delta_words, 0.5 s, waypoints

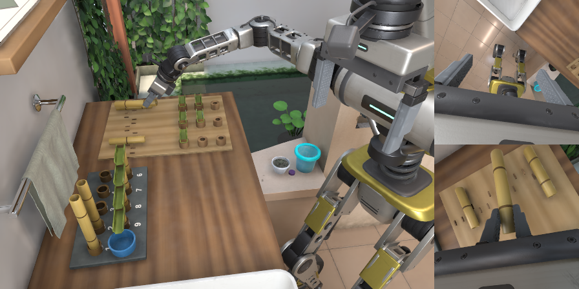R -248 640 1013, -58 81 9, 16 1 99, 22. L 176 268 374, 0 100 0, -53 0 85, 110. Base. Camera 748, -1 64 77, 100 2 0

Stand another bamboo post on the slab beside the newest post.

R right 22 up 68 near 77 tipnear 8 cw 28 tipright 18 close 12 B500500500
